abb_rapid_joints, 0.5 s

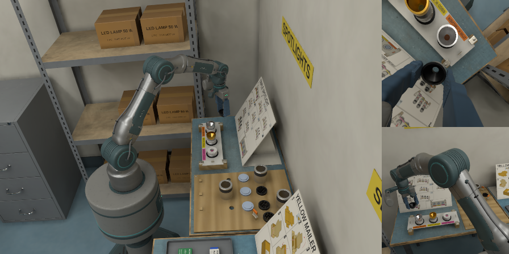R joints -37 37 81 0 62 11, 530 382 129, 0 0 -100, -45 90 0, 49. Torso joints 101. Base. Camera 389 -1159 1183, -2 80 -60, 99 -5 -10
MoveAbsJ [-37.3,37.1,80.7,0.3,62.1,10.7], vmax, fine, tool0;
g_MoveTo 49.0;
Set_torso [101.3];
Set_base [0.0,0.0,0.0];

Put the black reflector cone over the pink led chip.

MoveAbsJ [-30.0,25.2,101.1,0.0,54.0,3.5], vmax, fine, tool0;
g_MoveTo 45.0;
Set_base [0.0,-0.2,0.0];
